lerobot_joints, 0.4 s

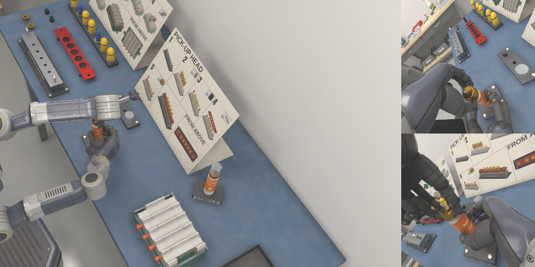R joints 77 1 -63 95 73 -64 3, 479 -88 938, 6 95 -29, 100 -6 0, 28, tips 14 25 124, 21 68 125, 4 69 125, -13 68 122, -28 65 109. L joints -64 77 60 39 -93 -112 108, 479 -84 998, 1 0 -100, -5 -100 0, 29, tips 15 -23 124, 24 -67 126, 6 -67 126, -10 -40 66, -22 -39 60. Torso joints 615. Base. Camera 57 -896 2268, 44 38 -82, 78 -60 14
{"right_j1.pos": 77.0, "right_j2.pos": 1.3, "right_j3.pos": -63.5, "right_j4.pos": 95.3, "right_j5.pos": 73.2, "right_j6.pos": -64.1, "right_j7.pos": 2.7, "right_grip.pos": 29, "right_thumb_x.pos": 14.5, "right_thumb_y.pos": 25.4, "right_thumb_z.pos": 123.9, "right_index_x.pos": 20.7, "right_index_y.pos": 68.0, "right_index_z.pos": 125.1, "right_middle_x.pos": 3.8, "right_middle_y.pos": 69.0, "right_middle_z.pos": 125.1, "right_ring_x.pos": -13.2, "right_ring_y.pos": 67.7, "right_ring_z.pos": 121.8, "right_little_x.pos": -27.8, "right_little_y.pos": 65.4, "right_little_z.pos": 109.1, "left_j1.pos": -64.1, "left_j2.pos": 76.7, "left_j3.pos": 59.6, "left_j4.pos": 39.2, "left_j5.pos": -93.3, "left_j6.pos": -112.2, "left_j7.pos": 108.4, "left_grip.pos": 30, "left_thumb_x.pos": 14.6, "left_thumb_y.pos": -23.2, "left_thumb_z.pos": 124.4, "left_index_x.pos": 24.1, "left_index_y.pos": -67.3, "left_index_z.pos": 125.6, "left_middle_x.pos": 6.4, "left_middle_y.pos": -67.5, "left_middle_z.pos": 125.5, "left_ring_x.pos": -9.9, "left_ring_y.pos": -40.1, "left_ring_z.pos": 66.1, "left_little_x.pos": -21.7, "left_little_y.pos": -39.5, "left_little_z.pos": 59.5, "t1.pos": 614.6, "forward.pos": 0.0, "left.pos": 0.0, "turn_left.pos": 0.0}

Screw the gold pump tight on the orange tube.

{"right_j1.pos": 77.1, "right_j2.pos": 1.2, "right_j3.pos": -63.4, "right_j4.pos": 95.3, "right_j5.pos": 73.1, "right_j6.pos": -64.2, "right_j7.pos": 2.7, "right_grip.pos": 14, "right_thumb_x.pos": 14.9, "right_thumb_y.pos": 45.4, "right_thumb_z.pos": 117.9, "right_index_x.pos": 20.2, "right_index_y.pos": 57.2, "right_index_z.pos": 122.3, "right_middle_x.pos": 4.1, "right_middle_y.pos": 63.3, "right_middle_z.pos": 123.2, "right_ring_x.pos": -13.1, "right_ring_y.pos": 65.8, "right_ring_z.pos": 121.4, "right_little_x.pos": -27.7, "right_little_y.pos": 65.4, "right_little_z.pos": 109.0, "left_j1.pos": -66.6, "left_j2.pos": 75.3, "left_j3.pos": 59.2, "left_j4.pos": 43.8, "left_j5.pos": -93.8, "left_j6.pos": -109.5, "left_j7.pos": 101.4, "left_grip.pos": 11, "left_thumb_x.pos": 18.2, "left_thumb_y.pos": -54.5, "left_thumb_z.pos": 113.0, "left_index_x.pos": 21.9, "left_index_y.pos": -52.1, "left_index_z.pos": 120.2, "left_middle_x.pos": 5.5, "left_middle_y.pos": -53.3, "left_middle_z.pos": 119.4, "left_ring_x.pos": -9.9, "left_ring_y.pos": -40.1, "left_ring_z.pos": 63.1, "left_little_x.pos": -20.7, "left_little_y.pos": -39.5, "left_little_z.pos": 57.5, "t1.pos": 614.4, "forward.pos": 0.0, "left.pos": 0.0, "turn_left.pos": 0.0}
